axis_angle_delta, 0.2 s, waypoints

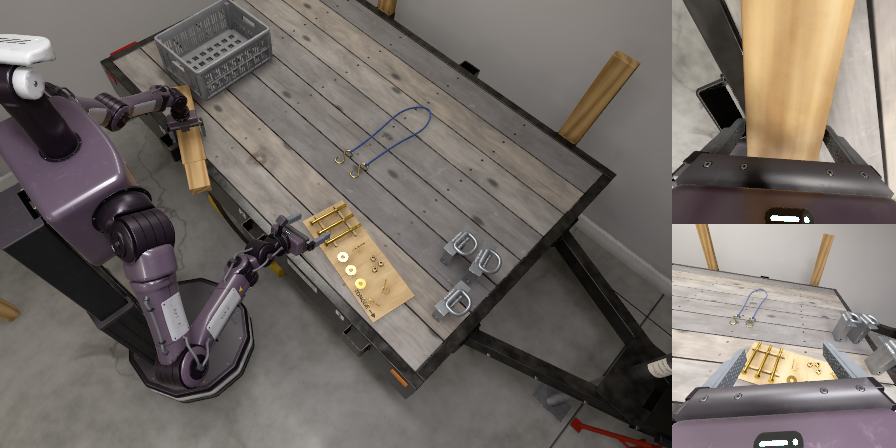R 481 -268 1028, 91 3 -40, 12 -97 21, 110. L 465 491 759, 0 0 -100, 91 -42 0, 110. Base. Camera 58 -777 2246, 35 34 -88, 74 -67 4

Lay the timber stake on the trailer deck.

right position: 0.0 0.0 0.0; rotation: 0.92 0.38 -0.04 0.1
left position: 0.0 -0.1 0.0; gripper: 7.0
base: 0.0 0.0 0.0
